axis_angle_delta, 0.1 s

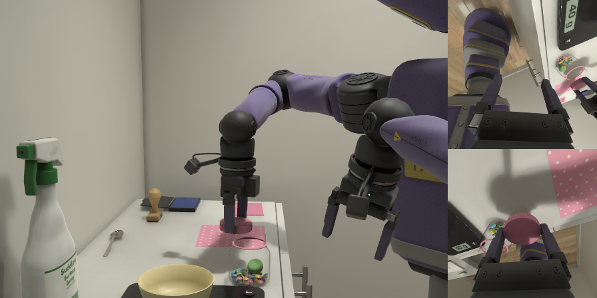R 209 -332 82, 0 -1 -100, -87 -49 0, 60. L 227 -58 123, -5 -28 -96, 30 -92 25, 68. Camera 795 326 352, -64 -76 -15, -76 65 0

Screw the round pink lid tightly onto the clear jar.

right position: 0.2 0.6 5.9; rotation: -0.06 0.03 1.00 22.1; gripper: 5.0
left position: 0.2 -2.6 -1.5; rotation: -0.67 0.28 0.69 20.3
